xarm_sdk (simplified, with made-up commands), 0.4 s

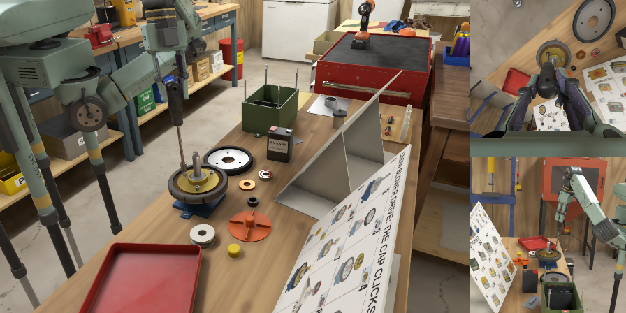R 553 -106 291, 12 -16 -98, 76 64 -2, 31. Base. Camera 856 -794 570, -20 83 -53, 98 22 -2
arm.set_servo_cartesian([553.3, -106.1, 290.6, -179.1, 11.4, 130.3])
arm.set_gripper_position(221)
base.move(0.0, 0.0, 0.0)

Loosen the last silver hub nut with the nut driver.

arm.set_servo_cartesian([557.1, -110.7, 283.2, -180.4, 9.6, 112.4])
arm.set_gripper_position(156)
base.move(0.0, 0.1, 0.0)
